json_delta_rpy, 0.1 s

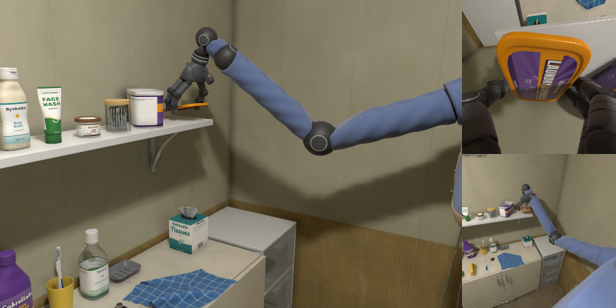R 1081 -13 569, 41 -6 -91, 16 99 1, 106, tips 0 -66 177, 15 61 178, -15 63 178. Camera 169 1171 717, 50 -84 -22, -86 -52 2

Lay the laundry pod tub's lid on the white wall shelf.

{"arm": {"position": {"x": 0.5, "y": -0.2, "z": -5.8}, "grip": 0.60}}
